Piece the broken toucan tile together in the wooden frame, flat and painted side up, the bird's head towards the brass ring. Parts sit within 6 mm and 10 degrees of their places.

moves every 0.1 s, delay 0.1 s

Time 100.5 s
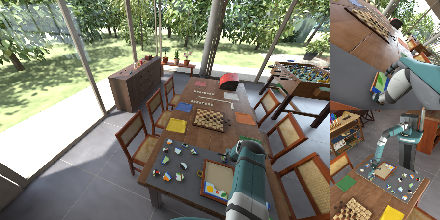C538 R630741392502600501551498586039t516509624i515582625m506544566e592616324

R495501500493470477500
R495502499495472476500
R496502499497476478500m500501499
R497500499499484484500
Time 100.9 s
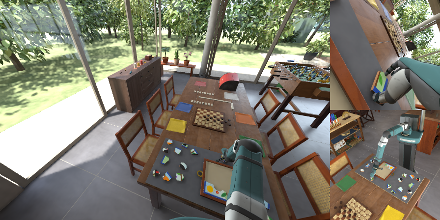C538 R629741392535594499509498600039t515510624i515582625m506544564e589615325

R500491500501502502500
R503480499501518518500
R501473491500518517500
R496473481500509508500
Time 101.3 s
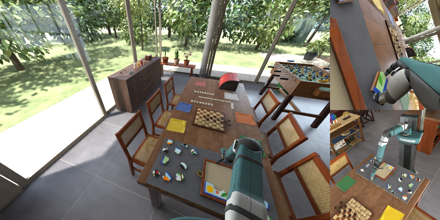C538 R629738392536593499508498600039t515510624i515582625m506545563e589612325

R492482467499504503500
R489492455498504502500
R488499449498504502500
R488500449498504502500
